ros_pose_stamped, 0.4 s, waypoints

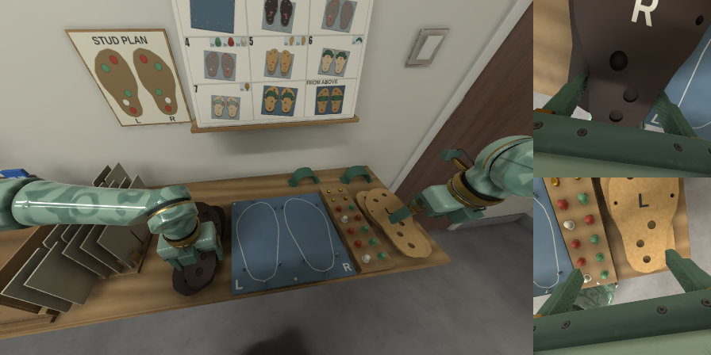R 433 -368 143, 26 4 -97, 14 -99 0, 110. L 369 169 44, -1 0 -100, 26 -97 0, 89. Base. Head 0 43. Camera 176 1 506, 74 0 -68, 0 -100 0
right_pose: {position: {x: 0.4331, y: -0.3678, z: 0.1426}, orientation: {x: -0.989, y: -0.067, z: -0.131, w: 0.010}}
right_gripper: {position: 0.1100}
left_pose: {position: {x: 0.3686, y: 0.1695, z: 0.0442}, orientation: {x: 0.991, y: 0.131, z: -0.004, w: 0.001}}
left_gripper: {position: 0.0890}
base: {forward: 0.0000, left: 0.0000, turn_left: 0.000}
head: {pan: 0.000, tilt: 0.743}

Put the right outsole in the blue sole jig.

right_pose: {position: {x: 0.4335, y: -0.3682, z: 0.1422}, orientation: {x: -0.989, y: -0.067, z: -0.131, w: 0.010}}
left_pose: {position: {x: 0.3841, y: 0.0830, z: 0.0598}, orientation: {x: 0.993, y: 0.116, z: 0.000, w: 0.001}}
left_gripper: {position: 0.0780}
base: {forward: -0.0001, left: -0.0001, turn_left: 0.000}
head: {pan: -0.002, tilt: 0.743}
